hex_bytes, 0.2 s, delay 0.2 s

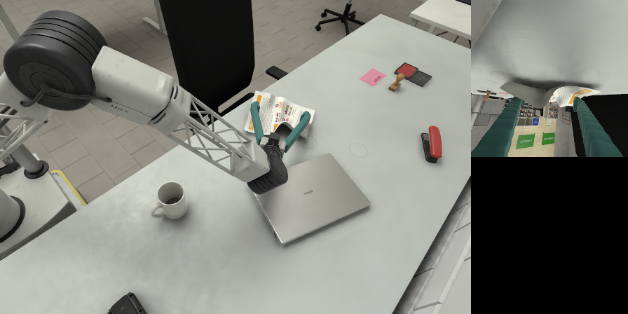R 203 741 794, 24 30 92, -97 0 25, 173. Camera 1535, 3 79 61, 100 -4 0

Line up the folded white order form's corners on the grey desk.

81380580080080080016E
